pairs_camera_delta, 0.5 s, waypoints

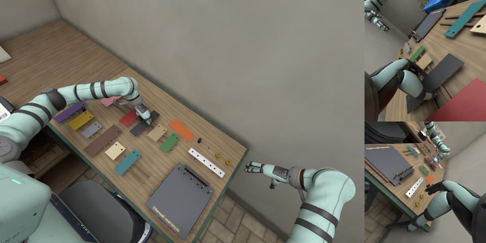R 276 202 590, -11 51 85, -79 -57 24, 81, tips 13 -10 103, 18 89 104, 3 90 105. L -184 5 819, -10 52 85, -79 -56 25, 25, tips 13 -13 104, 13 -64 105, 5 -36 59. Base. Camera 1599, 11 -51 -85

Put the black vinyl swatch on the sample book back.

R: position x=+0 y=+0 z=+0 thumb thumb_x=+0 thumb_y=+0 thumb_z=+0 index index_x=+0 index_y=+0 index_z=+0 middle middle_x=+0 middle_y=+0 middle_z=+0 | L: position x=+21 y=+1 z=-58 grip=-15 thumb thumb_x=+1 thumb_y=-16 thumb_z=-2 index index_x=+1 index_y=+16 index_z=-3 middle middle_x=+0 middle_y=+0 middle_z=-4 | base forward=+0 left=+0 turn_left=+0.0
